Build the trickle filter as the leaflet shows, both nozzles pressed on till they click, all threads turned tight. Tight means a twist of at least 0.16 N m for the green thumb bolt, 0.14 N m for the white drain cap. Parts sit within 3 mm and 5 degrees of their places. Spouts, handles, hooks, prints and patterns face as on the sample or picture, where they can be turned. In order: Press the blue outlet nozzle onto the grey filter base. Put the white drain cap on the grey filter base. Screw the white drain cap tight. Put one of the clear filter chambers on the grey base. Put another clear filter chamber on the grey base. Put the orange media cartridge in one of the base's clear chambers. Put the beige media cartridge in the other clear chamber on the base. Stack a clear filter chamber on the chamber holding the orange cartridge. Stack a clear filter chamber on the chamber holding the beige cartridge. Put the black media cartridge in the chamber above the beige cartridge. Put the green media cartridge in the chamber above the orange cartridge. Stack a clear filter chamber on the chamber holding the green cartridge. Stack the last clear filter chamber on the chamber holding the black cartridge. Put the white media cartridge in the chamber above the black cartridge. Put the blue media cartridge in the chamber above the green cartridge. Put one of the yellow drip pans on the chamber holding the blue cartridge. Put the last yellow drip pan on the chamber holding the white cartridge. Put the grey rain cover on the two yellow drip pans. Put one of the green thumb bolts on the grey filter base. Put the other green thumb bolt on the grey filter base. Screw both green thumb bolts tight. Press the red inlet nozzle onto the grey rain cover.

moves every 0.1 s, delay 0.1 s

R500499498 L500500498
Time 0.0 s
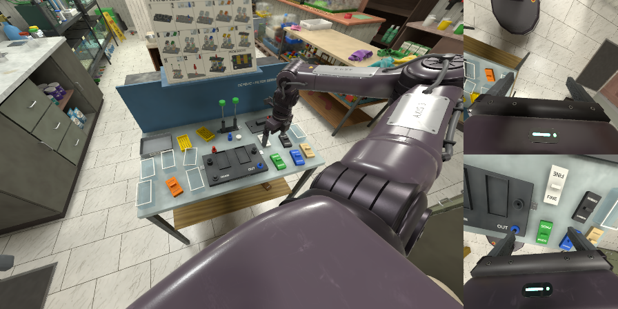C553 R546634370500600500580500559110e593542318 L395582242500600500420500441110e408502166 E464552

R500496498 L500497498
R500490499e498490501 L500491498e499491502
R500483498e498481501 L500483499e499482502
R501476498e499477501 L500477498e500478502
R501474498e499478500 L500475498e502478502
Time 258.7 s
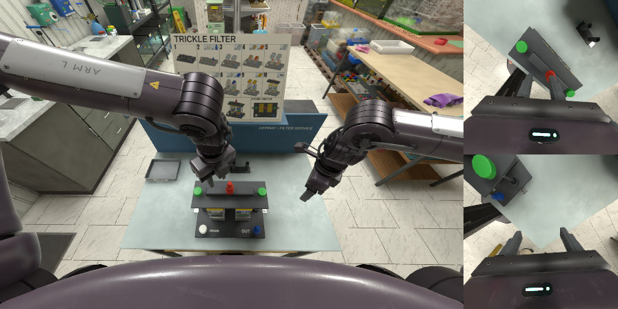C554 R563627305500600500558500582080e620539264 L481612305500600501577500564048e411519290 E500552

L447498498500500500532e458500473
L448498498e462496468
L449498498e463502467
L448497498e463510466
L450497499
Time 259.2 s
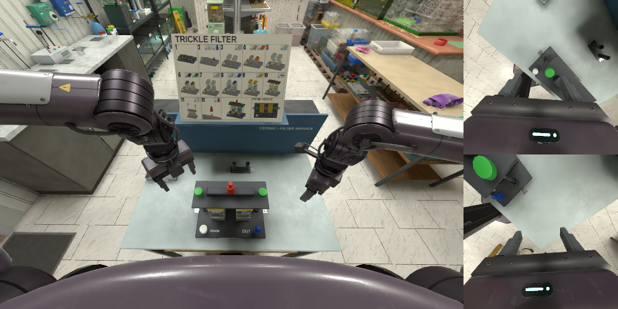C554 R563628305500600500558500582080e621539264 L453611305501600501577499563080e388521272 E500552

L453498499
L460501499
L470505499
L482507499
L492507500
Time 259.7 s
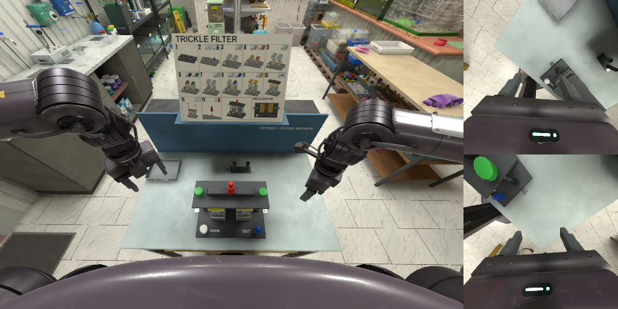C554 R563627305500600500558500582080e622539264 L434612305501600501577499563080e377530259 E500552

L499506499
hold
L500500499
hold
hold
hold
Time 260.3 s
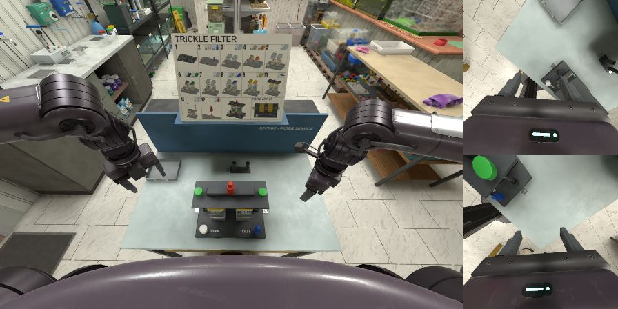C554 R563627305500600500558500582080e621539264 L433614305500600501577500564080e377531259 E500552

hold
L501501499
hold
L501500499
hold
hold
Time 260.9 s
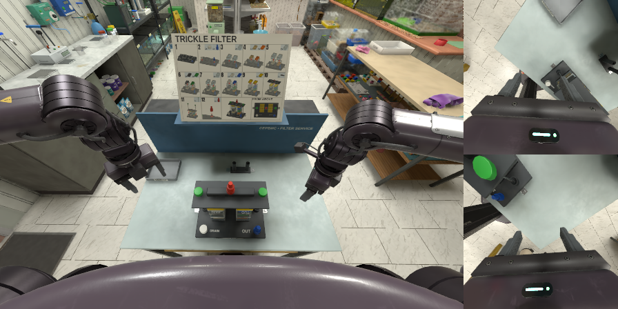C554 R563627305500600500558500582080e621539264 L434615305500600501577500564080e377531260 E500552

hold
hold
hold
hold
hold
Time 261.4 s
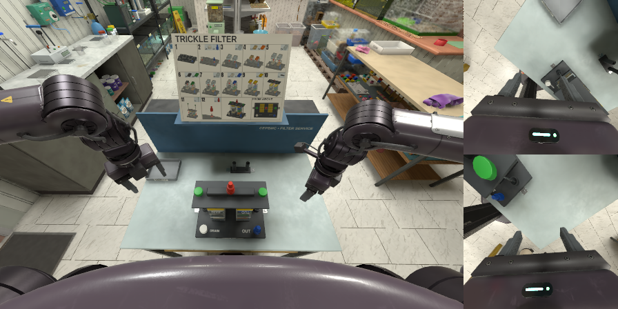C554 R563627305500600500558500582080e621539264 L434615305500600501577500564080e377531260 E500552

hold
hold
hold
hold
hold
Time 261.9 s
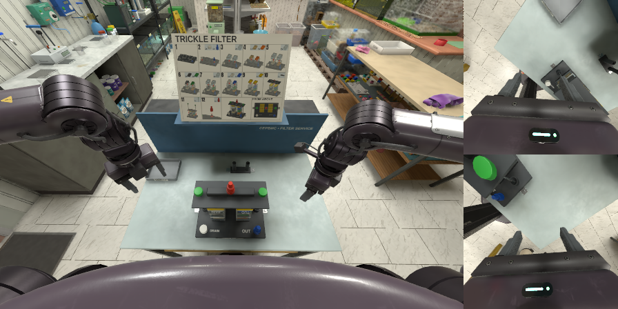C554 R563627305500600500558500582080e621539264 L434615305500600501577500564080e377531260 E500552

done
